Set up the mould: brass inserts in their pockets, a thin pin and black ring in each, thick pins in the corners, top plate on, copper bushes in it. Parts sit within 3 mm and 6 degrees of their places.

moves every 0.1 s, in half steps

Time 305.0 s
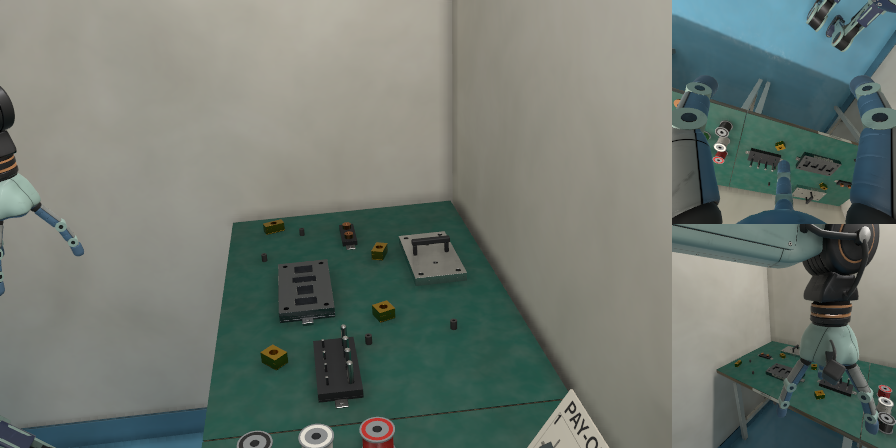C525 R358616494500600499510501600142t500418647i571541647m429541647e286552544

hold
B502501500
B508503502
B517506504
B526509505
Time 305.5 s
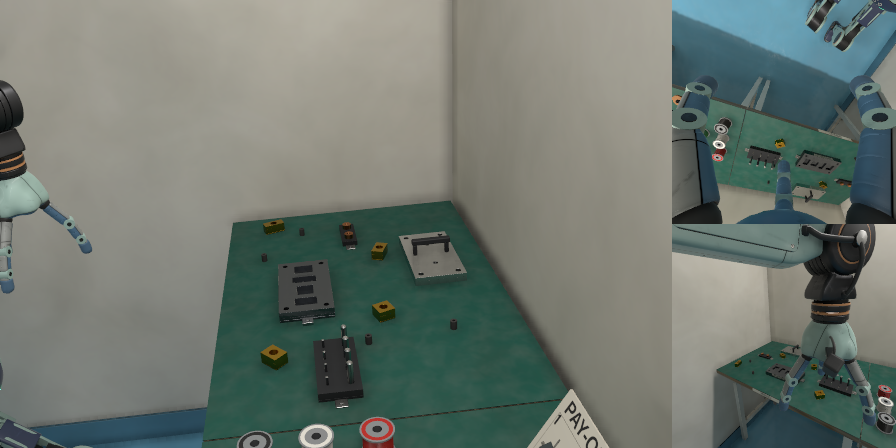C525 R363616496501600499509501600142t500418647i571541647m429541647e290552545

B534512506
B541515508
B548518510
B554520511
B558521512
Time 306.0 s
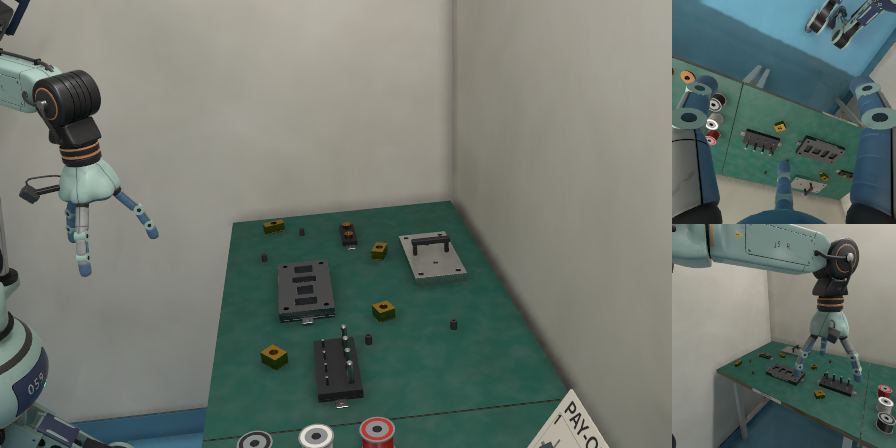C525 R391616506500600499506501600142t500418647i571541647m429541647e314552552

B560522512
B563524513
B565525513
B565524513
B564523513
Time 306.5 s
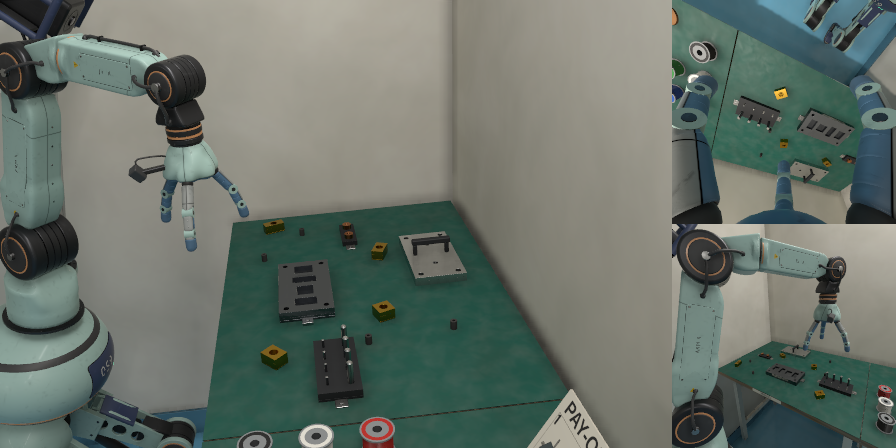C525 R429616522500600499501501600142t500418647i571541647m429541647e349552563

B562523513
B559522512
B554520511
B550518510
B543516509
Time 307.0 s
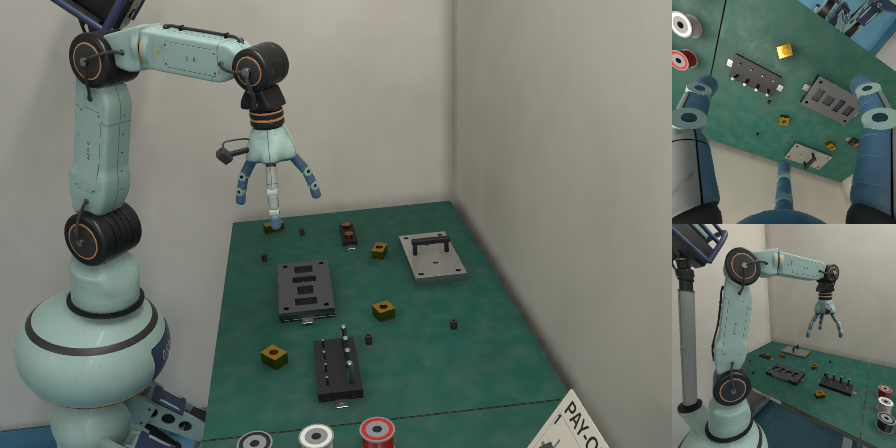C525 R461616537500600499496501600142t500418647i571541647m429541647e380552575

B537514508
B529511506
B522508504
B513505502
hold
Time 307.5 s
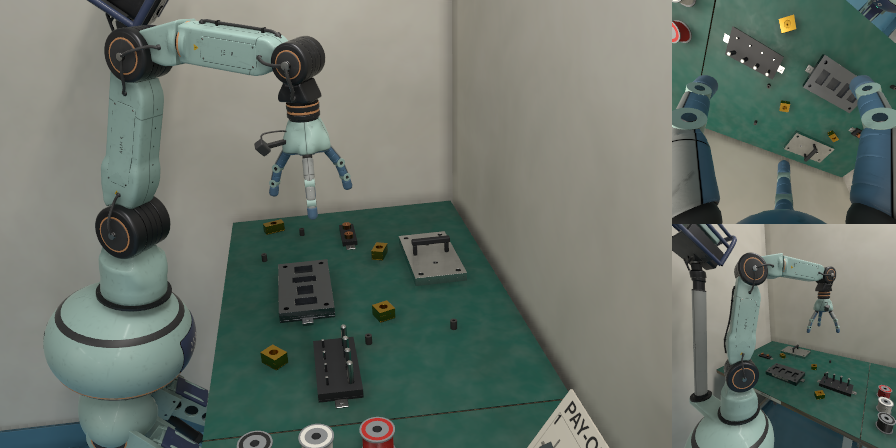C525 R474616544500600499495501600142t500418647i571541647m429541647e395552582

hold
hold
hold
hold
hold
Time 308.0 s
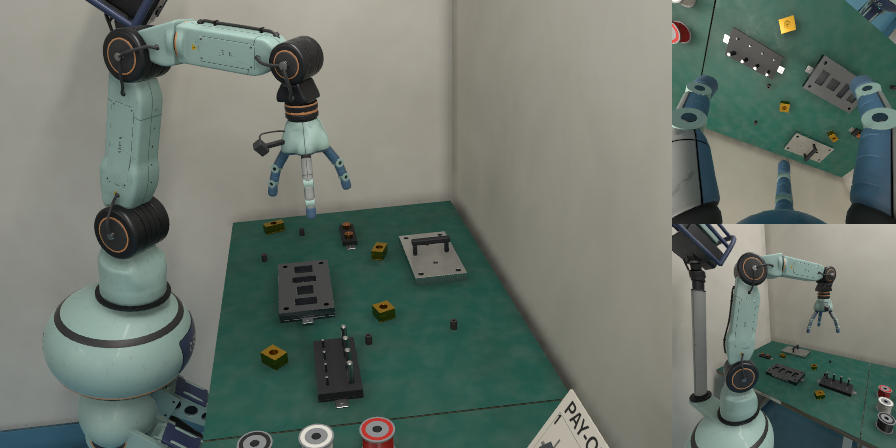C525 R473616544500600499495501600142t500418647i571541647m429541647e395552582

hold
Rt500501499i498499499m502499499
Ri489493504m511493504
Rt500502499i481489505m519489505
Rt500504500i481489504m519489504
Rt500505501i481489503m519489503
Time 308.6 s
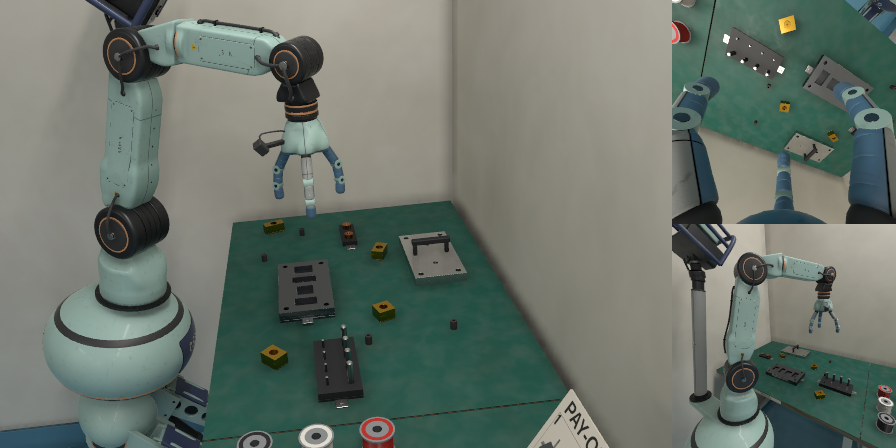C525 R473616544500600499495501600120t500421646i554531651m446531651e395552582

Rt500506501i481489501m519489501
Rt500507500i481489499m519489499
Rt500506500i481489498m519489498
Ri481490496m519490496
Ri484491496m516491496
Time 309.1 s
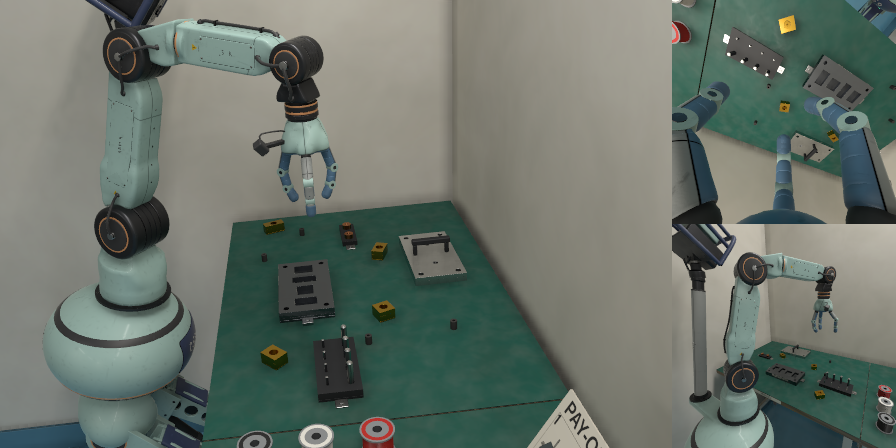C525 R473616544500600499495501600076t500430647i530517651m470517651e395552582

hold
Ri495497498m505497498
R499500502
R497504514500506500500t500499500
R494508530500512500500
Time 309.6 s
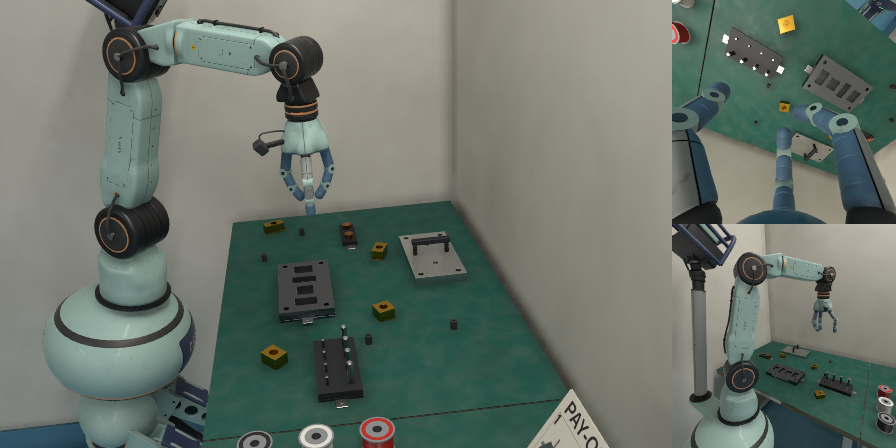C525 R473617545500600499497501600056t500430647i516510647m484510647e394552582

R489516549500516500500
R484522567500516500500
R481528583500518500500
R479530593500518500500
R478532597502518501500
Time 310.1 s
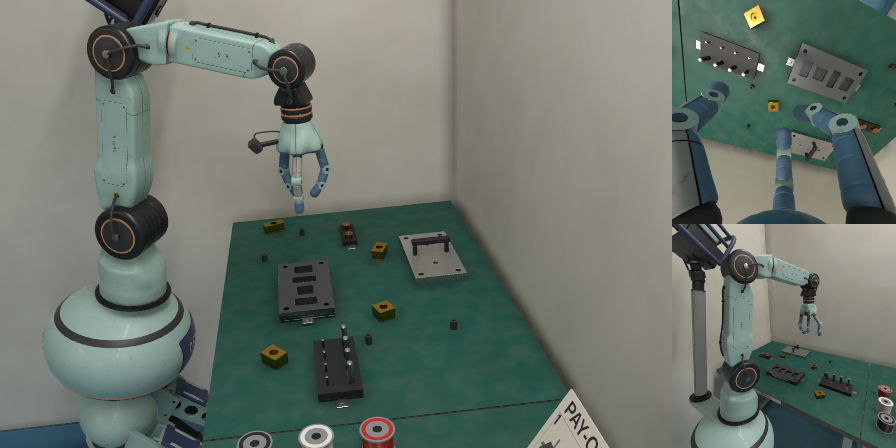C525 R469623564501600498512502599056t500430647i516510647m484510647e385550585

R478532597502518501500
R478534597502520501500
R478534597502520501500
R478532597502520501500
R479532599503520499500
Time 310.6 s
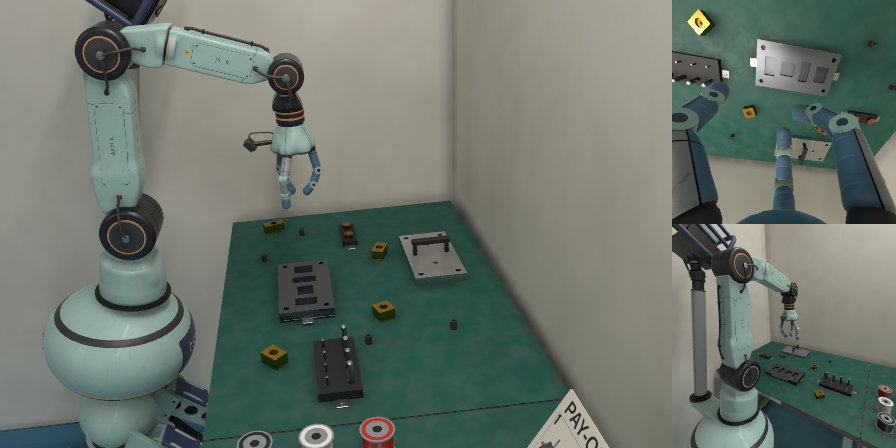C525 R463632591500600498530502595056t500430647i516510647m484510647e379550583

R480532598503520499500
R478534597502522501500
R481534596502522501500
R479534599502522501500
R479534599502520501500
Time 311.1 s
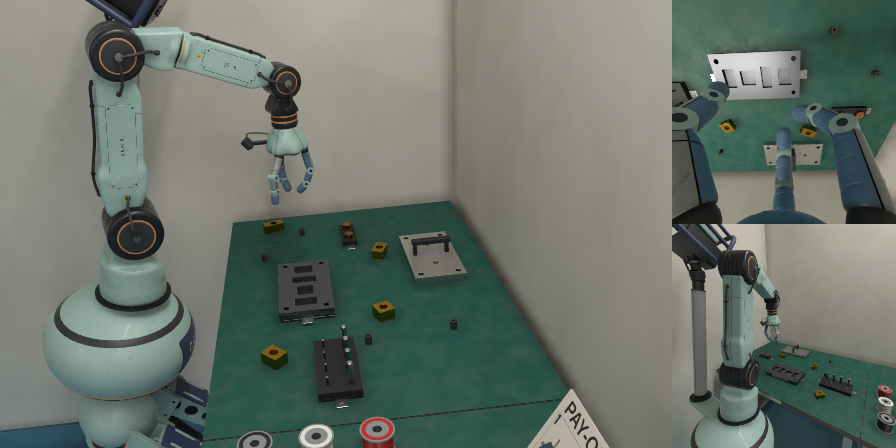C525 R458641618500600498549501587056t500430647i516510647m484510647e384550582

R480534598502520501500
R481534596502522501500
R480534598503522499500
R479534599503522499500
R479534599502520501500
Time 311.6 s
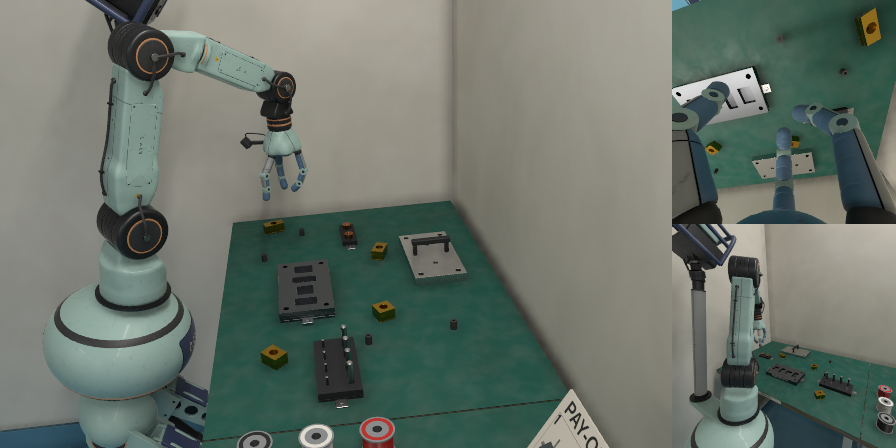C525 R453649641501600499564501577056t500430647i516510647m484510647e395553590

R480534598502520501500
R482534598502520501500
R482534598502520501500
R480534598503520499500
R481540596503520499500
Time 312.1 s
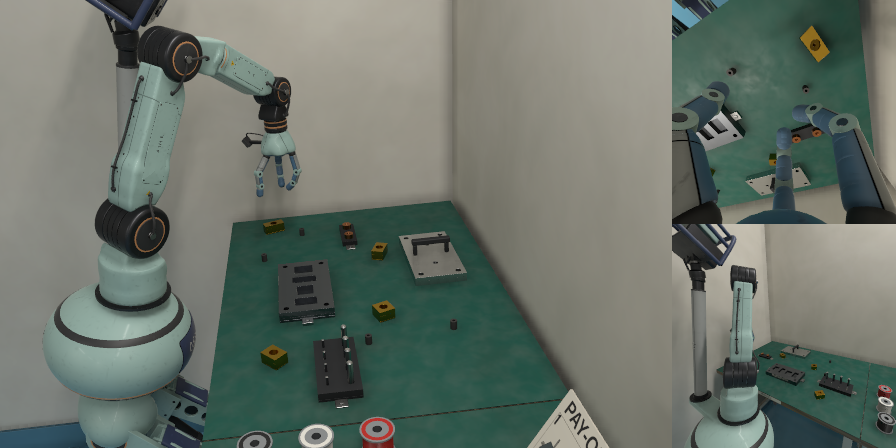C525 R447659671500600499578501562056t500430647i516510647m484510647e405558606

R482548592502520501500
R485566578502518501500
R489580558503518499500
R495582533503518499500
R500578511502516501500
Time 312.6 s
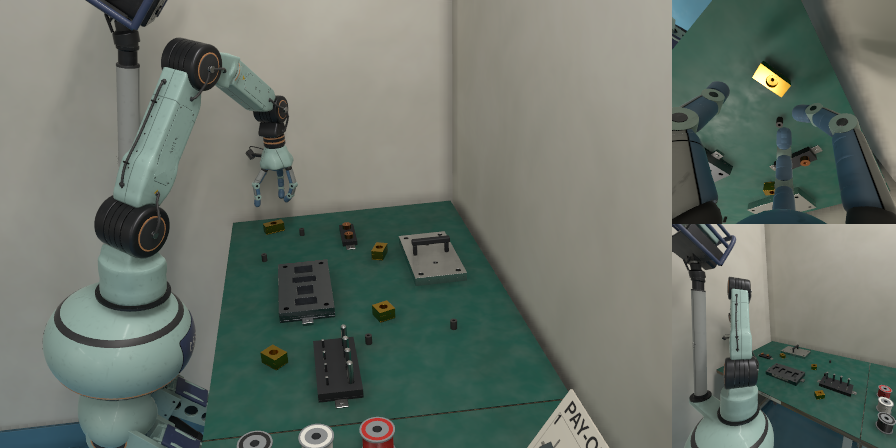C525 R443677689500600499588500547056t500430647i516510647m484510647e411568624

R502560501502516501500
R503540499503514499500
R501520498503508499500
hold
hold
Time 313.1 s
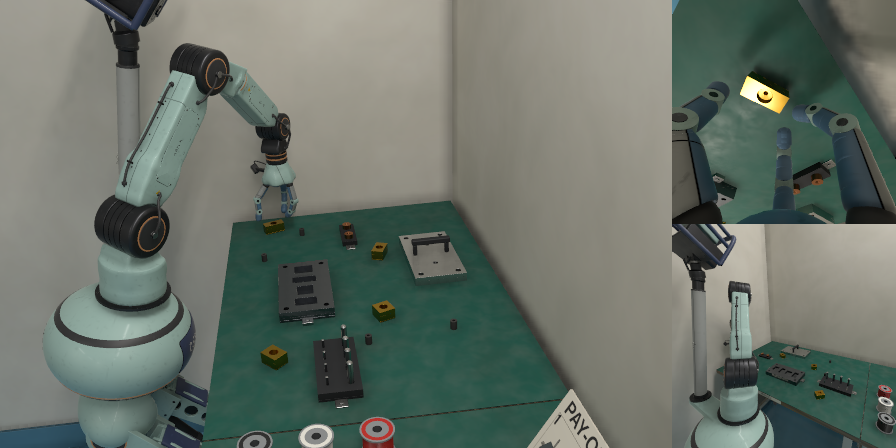C525 R444687689500600500592500538056t500430647i516510647m484510647e413571627

hold
R497516503
R493530506
R496534505498500499500
R497530501
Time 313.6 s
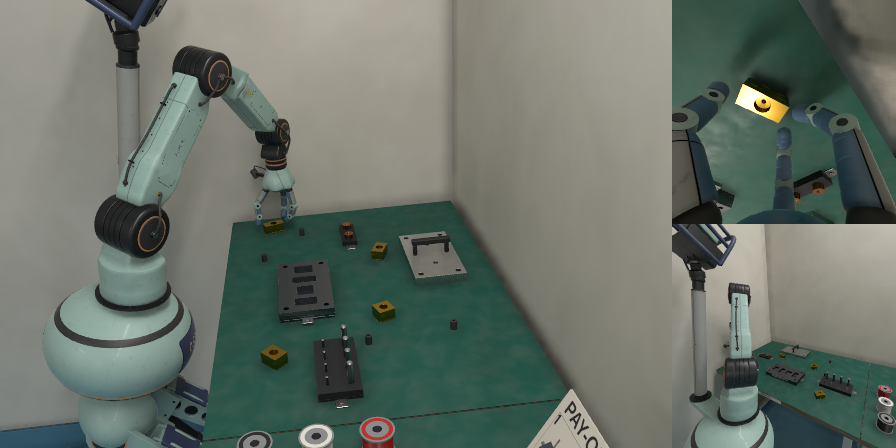C525 R443692690500600500592500539056t500430647i516510647m484510647e414573630

R500518500
hold
hold
hold
R500504500t500514500i495497500m505497500
hold
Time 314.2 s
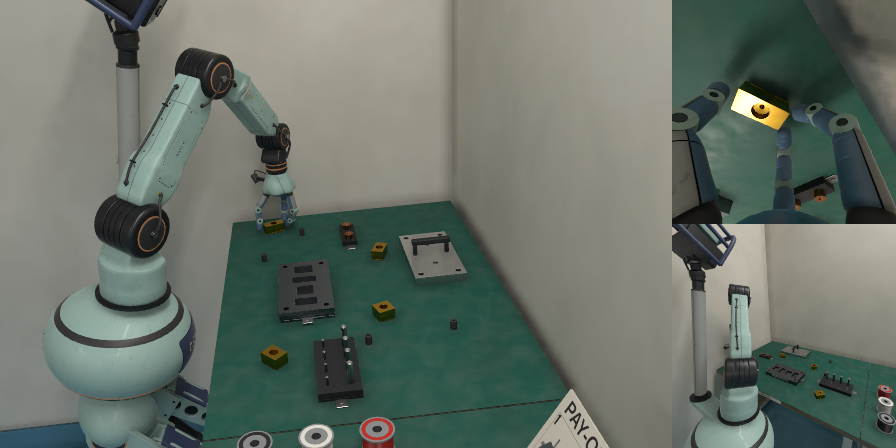C525 R443695690500600500592500539053t500433647i516509647m484509647e415574631

R501504498t500513500i495497500m505497500
Rt500504500m501499500
R500500500t500510500i493495496m507495496
Rt500517500i486491491m514490491
Rt500522499i482488487m518488487
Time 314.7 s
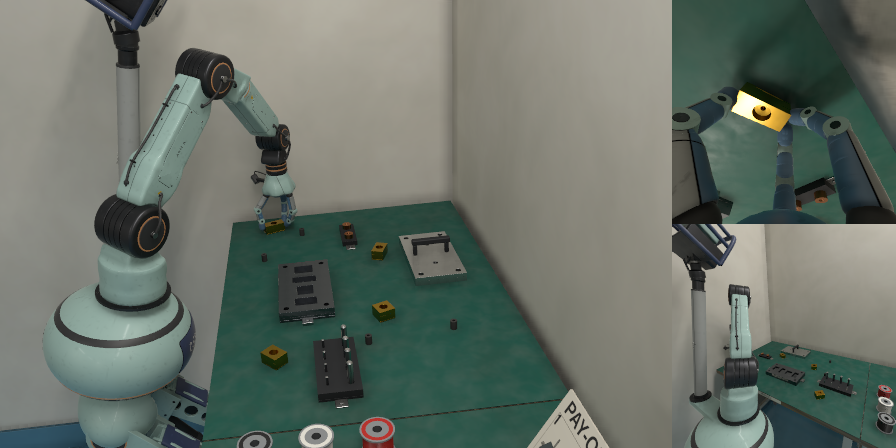C525 R443695689500600500592500538039t500440646i508507646m491508646e415575631

Rt500522499i487488490m514488490
Ri490489492m510488492
Rt500521499i491488493
hold
Ri492487492m509487492
hold
R500498500
R500492500i493487493m508487493
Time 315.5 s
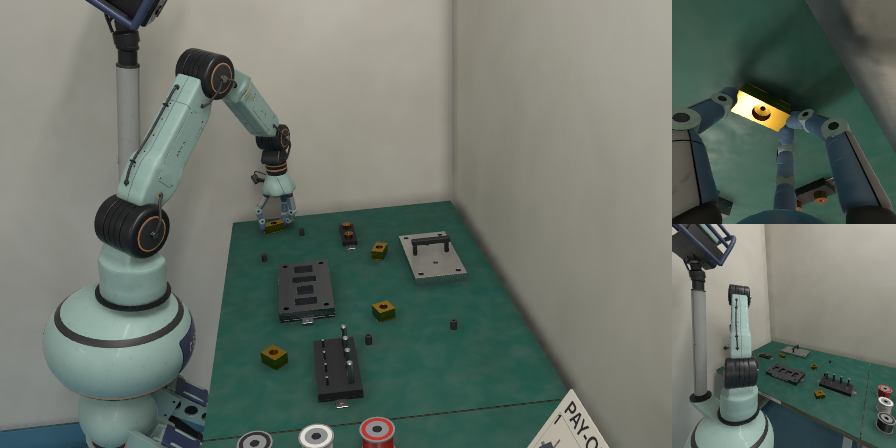C525 R443695689500600500592500538036t500440646i506507644m493507644e415575631

R501484498
R502474490502504501500
R506468479500506500500
R514466454499508502500m507486493
R522472431499508502500i494487494
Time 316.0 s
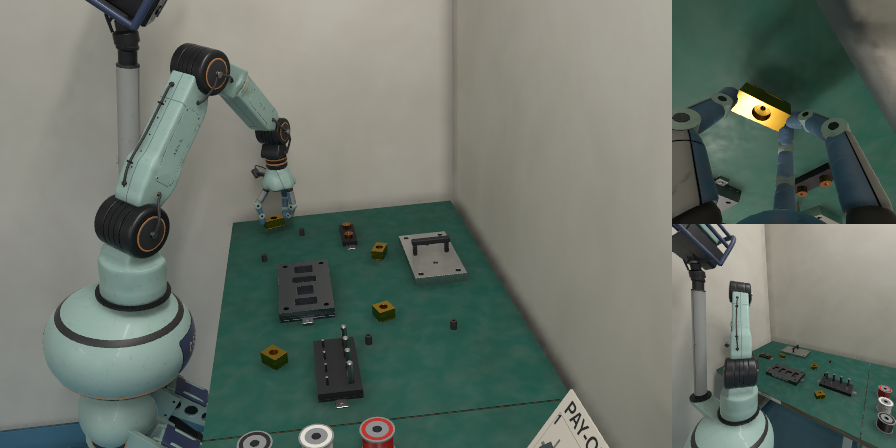C525 R444689686501600500593499536036t500440646i506506644m493507644e414570625

R526482414500508500500
R528490405500508500500
R529492402499510502500i495486493m506486493
R530494400497510501500
R528494404498510499500
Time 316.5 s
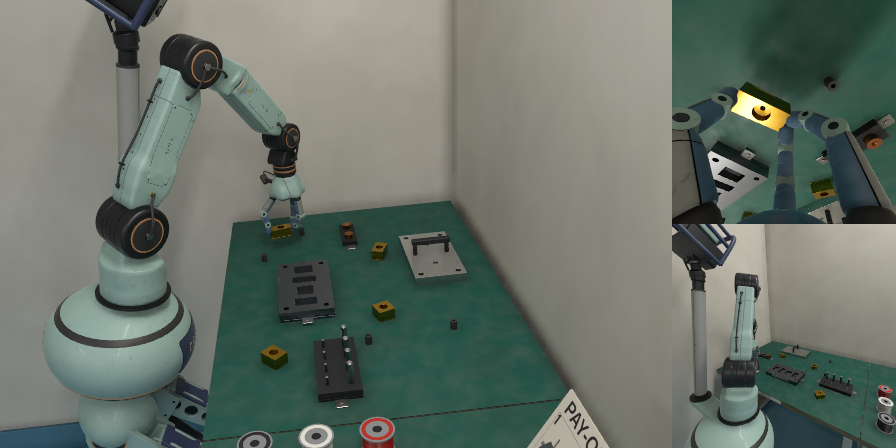C525 R452686658500600501596500527036t500440646i507506644m493506645e413563609

R528494404498510499500i496486494m505486494
R531494402497510501500
R532494401499510502500
R531494402500510500500t500521499i497486495m504486494
R529494402498508499500
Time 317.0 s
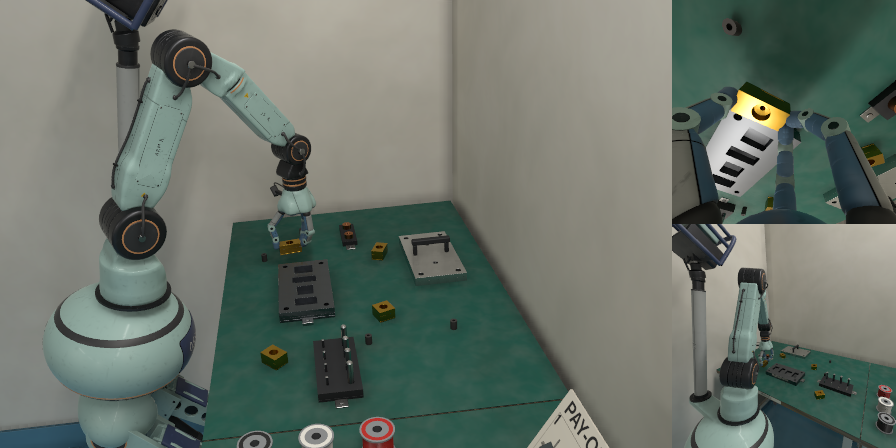C525 R460685632500600501598500518036t500440646i507506645m493506645e411559597

R528494404498508499500
R530494404497510501500
R528498414497510501500
R523504427498508499500
R516510450498508499500
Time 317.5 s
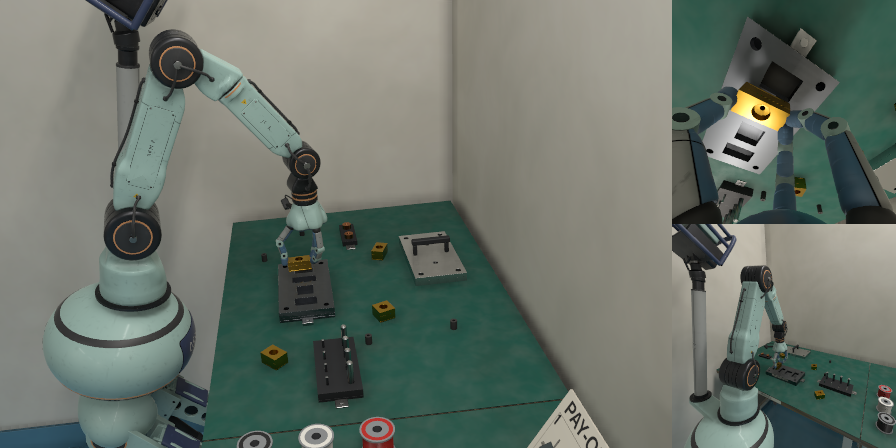C525 R466684607500600501600500510036t500440646i507506645m493506645e410558590

R510512470498506499500
R505508487
hold
R500498500
R500498500499502502500
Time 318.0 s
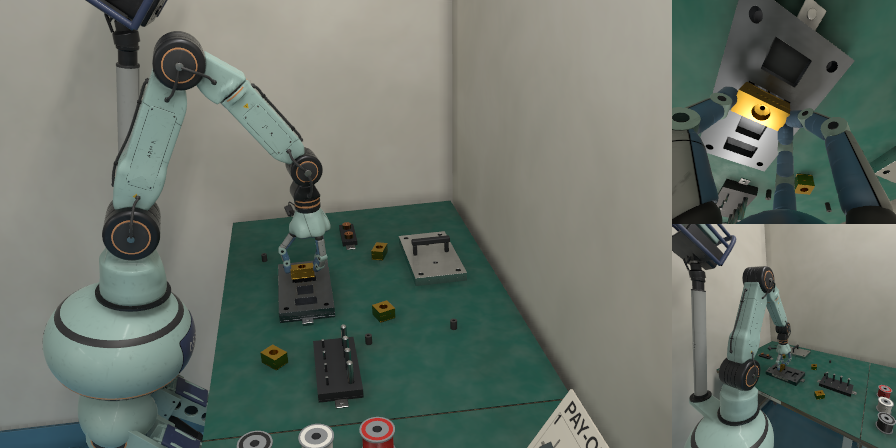C525 R468686603500600500600500507036t500440646i507506645m493506645e412558589

R500498500
hold
hold
R503502499
R505506498502500501500
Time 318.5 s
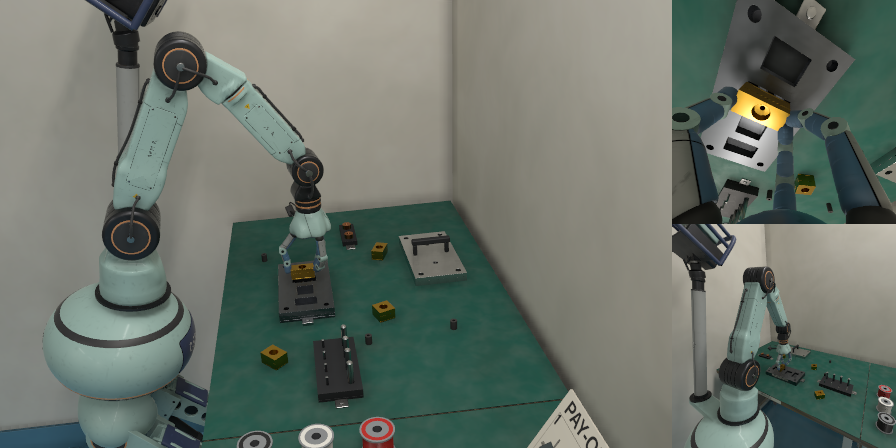C525 R468687603500600500600500506036t500440646i507506645m493506645e412559589

R503508497
R501508498
R500508500
R500510500
R500512500
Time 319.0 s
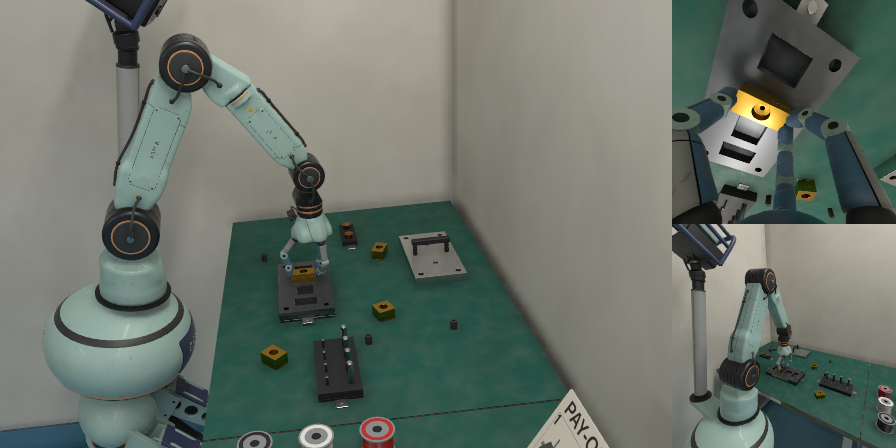C525 R469690603500600501600500506036t500440646i507506645m493506645e415560590

R500514500
hold
hold
Rm503486495
hold
Rt500496500i504502500m496502500
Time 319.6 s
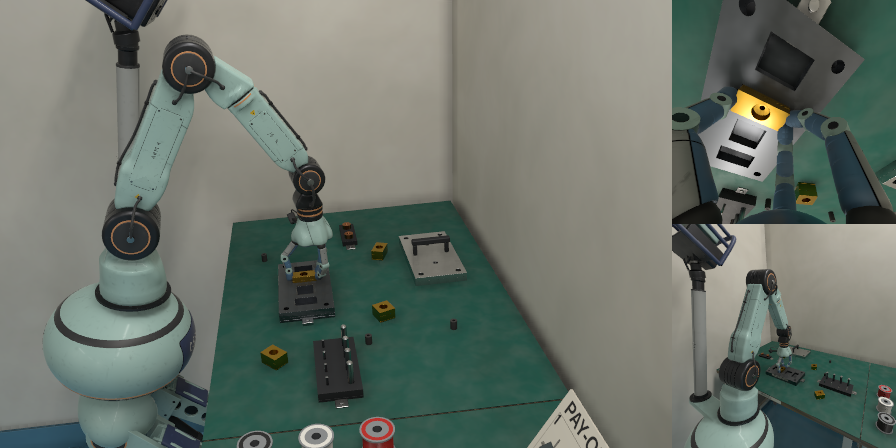C525 R469691603500600501600500506036t500440646i507506645m493506645e416561590

Rt500488498
Rt500486497i504502500m496502500
Rt500488497i504502499m496502499
R500502500t500496500i504502499m496502499
Rt500501502i506503501m495503501
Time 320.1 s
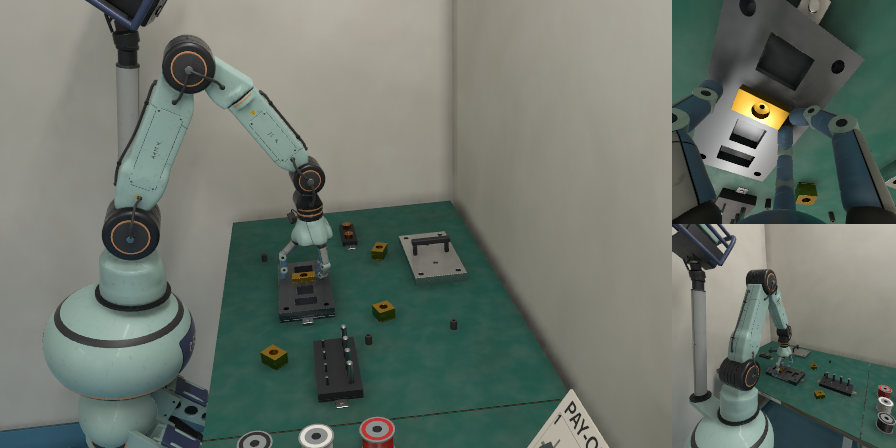C525 R469691603500600501600500506055t500425644i513509644m487509644e416561590

R500502500t500504503i505502502m495502502
Rt500504502i503501502m497500502
Rt500503501
Ri500499501m499499501
Rt500501500m499499502
Ri500499501m499498501
Rm499498501
R498500499m498499501
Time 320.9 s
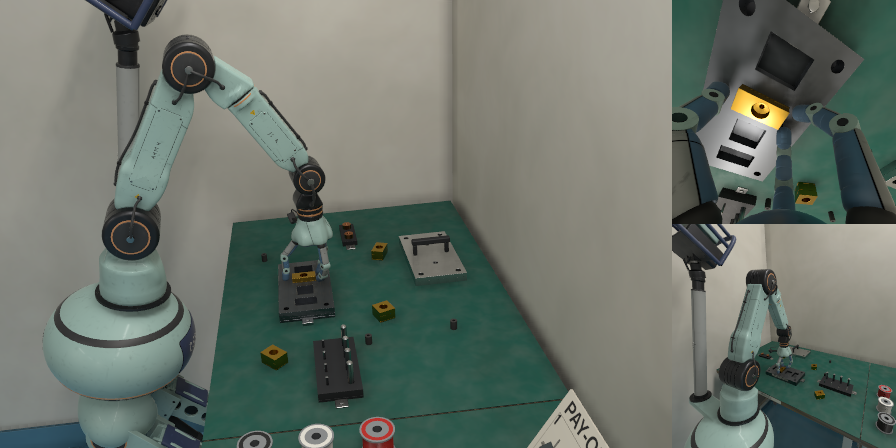C525 R469691603500600501600500506055t500430647i516510647m484509646e416561590

R498492499
R500482500500498500500m497502501
R503474503501492498500m499502500
R508472507501484498500m501501500
R517474518500478500500
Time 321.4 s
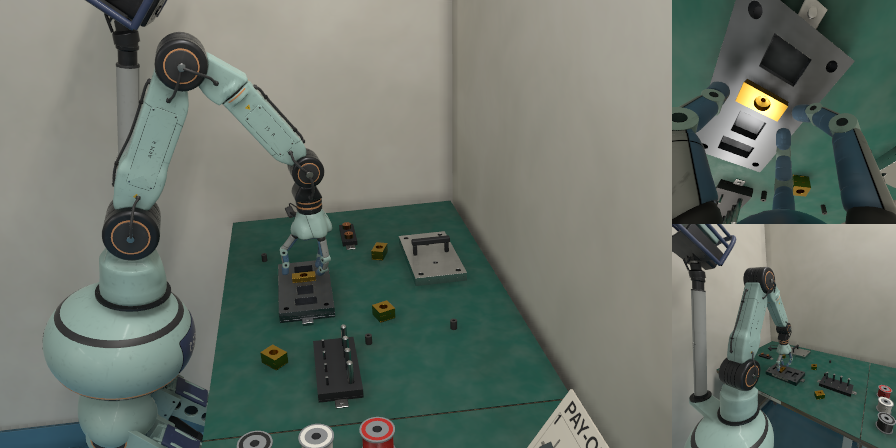C525 R469686603500600501599500512057t500430647i517509647m482510647e413559589

R528478527500472500500m501500499
R539484537500470500500
R548490546500468500500
R552496552500466500500
R554500554500466500500
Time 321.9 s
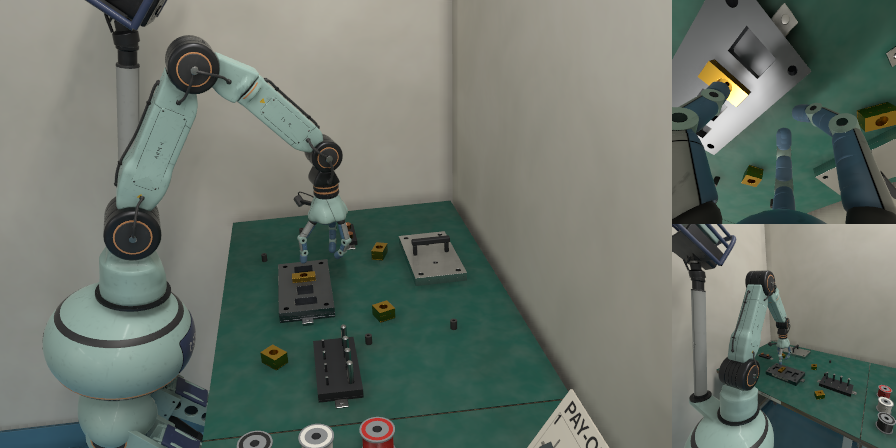C525 R479682612500600501593500537056t500430647i517509647m483510646e418562593

R554502552500466500500
R554502552501464498500
R554500552501464498500
R554500554501464498500
R554502554502464501500
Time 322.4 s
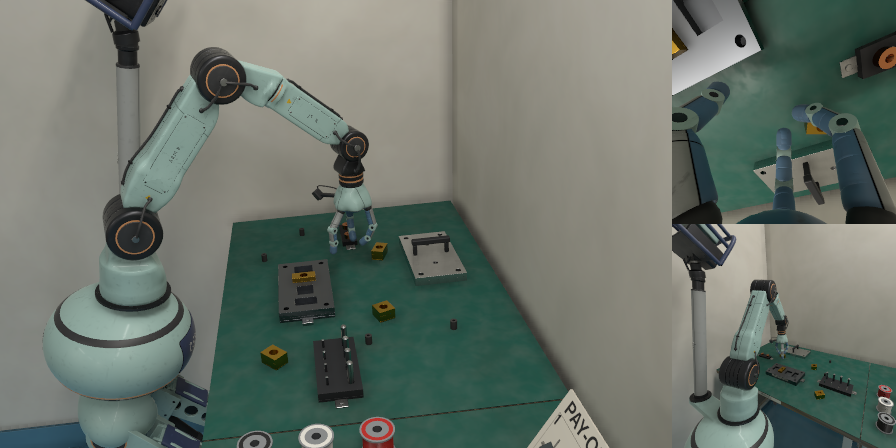C525 R493682626500600500576500565056t500430647i517509647m483510646e429570600

R552502552502466501500
R551504549501468498500
R547506545501468498500
R538508539501468498500
R531510530501470498500
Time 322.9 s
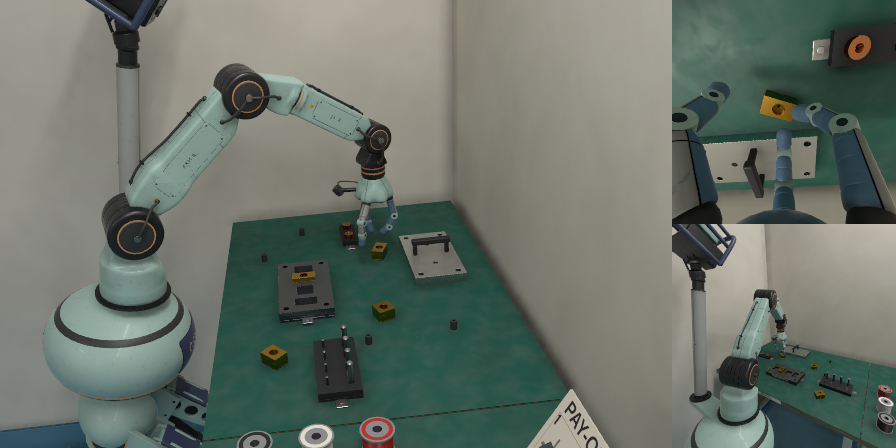C525 R508684641499600500549500587056t500430647i517509647m483510646e438581608

R522510520501472498500
R513512512501474498500
R505508504501484498500
hold
R500500500500500500500
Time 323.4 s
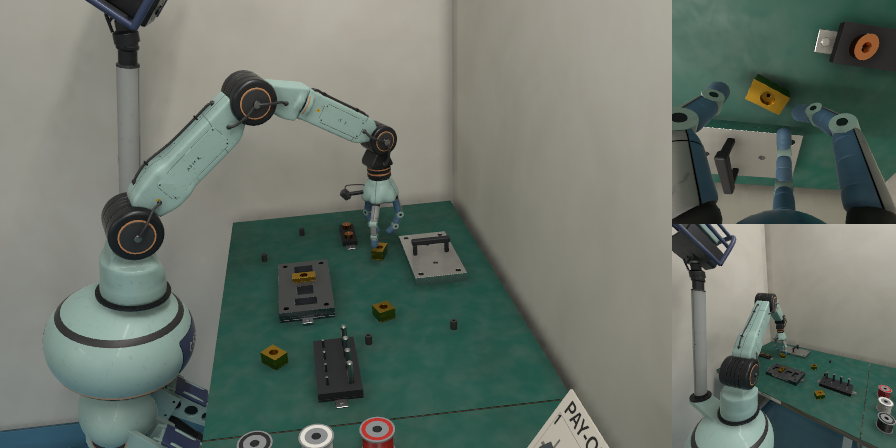C525 R511686643500600500532500595056t500430647i517509647m483510646e441585610

hold
hold
R498508499
R498518499
R498530499
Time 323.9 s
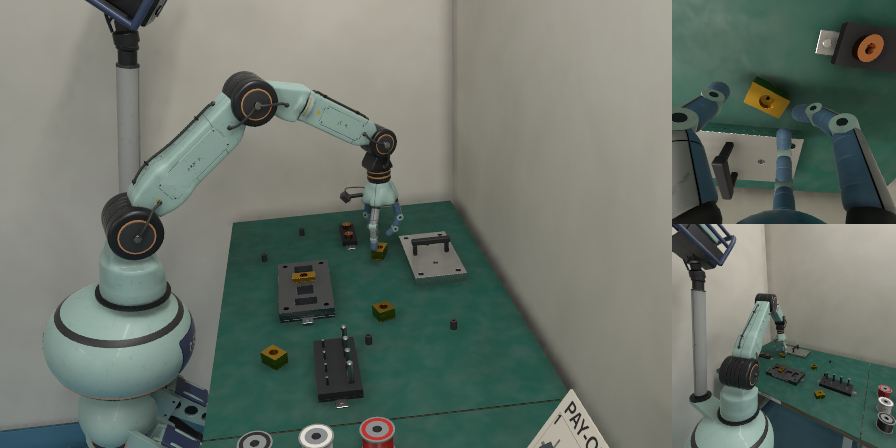C525 R511688643500600500533500595056t500430647i517509647m483510646e441585610

R500534500
R500528500
R500520500
hold
R500504500
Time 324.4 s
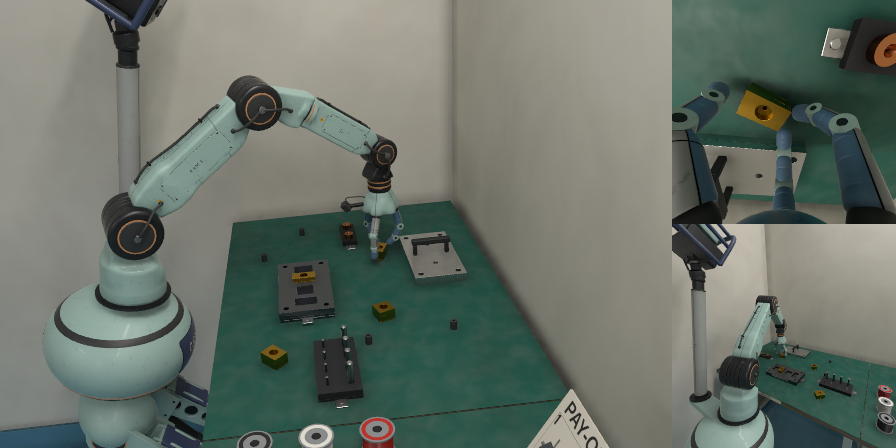C525 R511694643500600500533500595056t500430647i517509647m483510646e443588611

R500500500
hold
Rt500514500i495497500m504498500
R500500500500502500500
R500502500t500513500i495497500m504498500
Rt500508500i495497499m504498500
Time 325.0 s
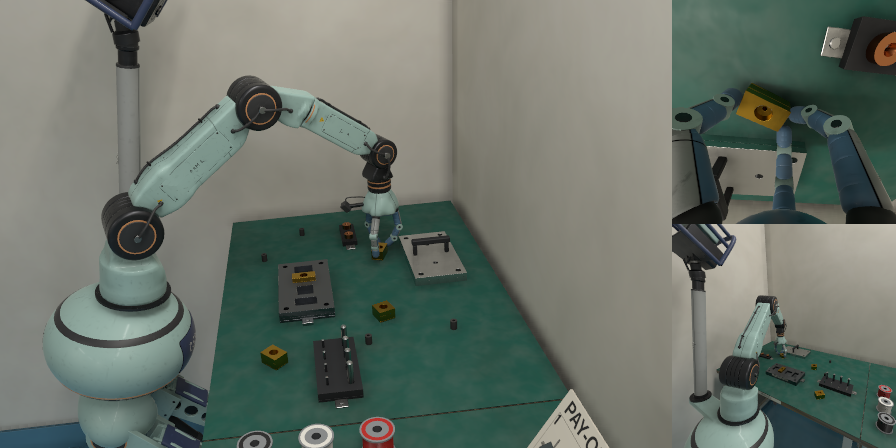C525 R511694643500600500533500594041t500444647i512507647m487508646e443588611

Rt500501500i500500499m504497500
Rm504497500
Rm505497500
Rm505496499
Rm505496499
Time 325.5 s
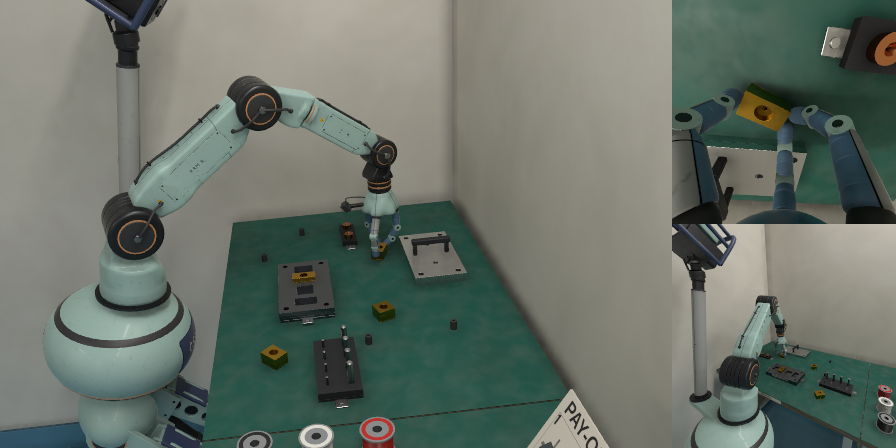C525 R511694643500600500533500594039t500443647i512508646m491507648e443588611

Rt500502500m502497499
Rt500508500i493495497m509493495
Rt500515499i486492492m515489489
Rt500519498i482489488m519487485
R500500500t500519498i487491491m515487488
Rt500520498i486491491
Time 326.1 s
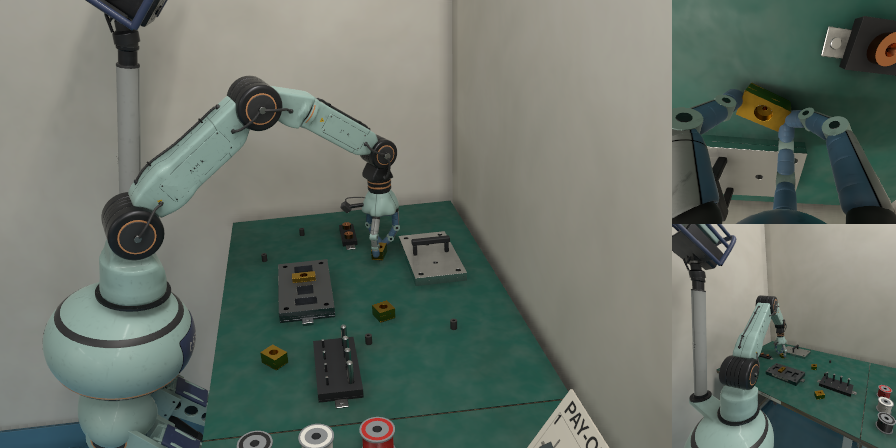C525 R511695643500600500533500594031t500445646i508506644m496506645e443588611

Rt500519498
hold
R500492500
R500484500500502500500m513486489
R496474494500510500500
R491470485500520500500
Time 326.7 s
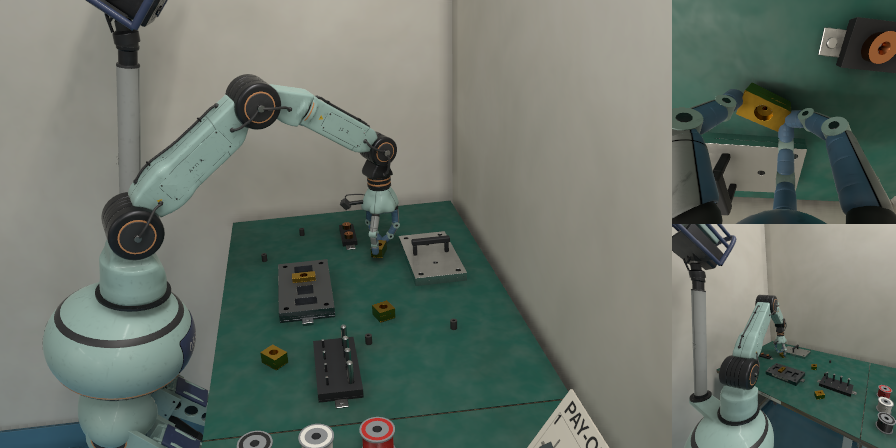C525 R511692643500600500536500593031t500445646i507506644m496506646e442587610

R480470468500526500500
R470472451500528500500
R460480434499530502500
R455486425499532502500i487490491m512486490
R452490420499532502500
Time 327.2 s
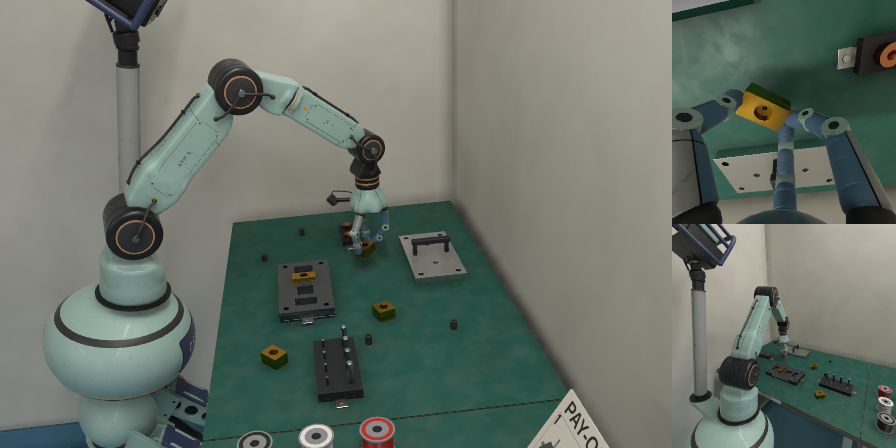C525 R502686629500600501560499580031t500445646i507505644m495506646e434575602

R452492422497532501500
R450494421497534501500
R452494422499536502500
R452494420499534502500
R452494420497534501500
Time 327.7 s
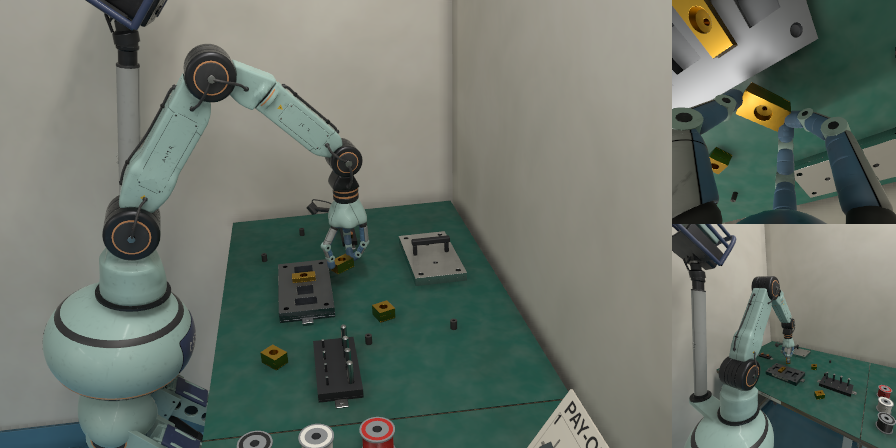C525 R489685608500600501582499557031t500445646i507505644m495505646e424566592

R452492422497534501500
R453492425499532502500m512485490
R454494423499532502500
R455498425497532501500
R459500436497530501500
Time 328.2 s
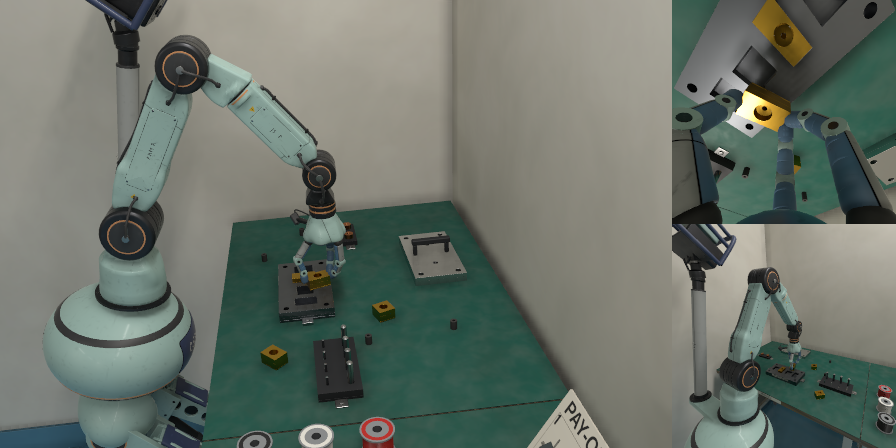C525 R475684587500600500596499529031t500445646i506505644m495505646e414559585

R468504446499530502500
R478508463499528502500
R487510480497524501500
R493506491497514501500i487490490m511485490
hold
